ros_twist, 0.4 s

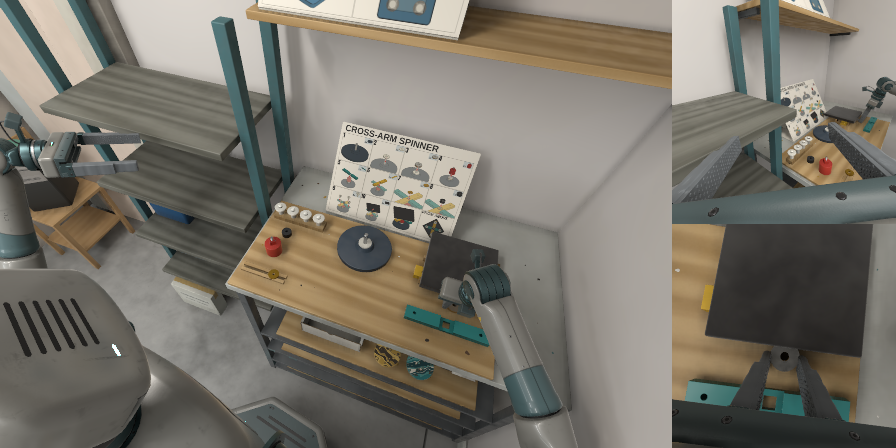R 622 -341 28, 29 4 -96, 14 -99 0, 38. L 450 497 343, 74 -64 -20, -63 -76 13, 128. Camera 119 -234 851, 56 29 -77, 48 -88 2

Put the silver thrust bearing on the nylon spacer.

right_twist: {linear: {x: -0.025, y: -0.002, z: 0.111}, angular: {x: 0.00, y: 0.00, z: 0.02}}
right_gripper: {position: 0.028}
left_twist: {linear: {x: 0.000, y: 0.000, z: 0.000}, angular: {x: 0.00, y: 0.00, z: 0.00}}
left_gripper: {position: 0.128}
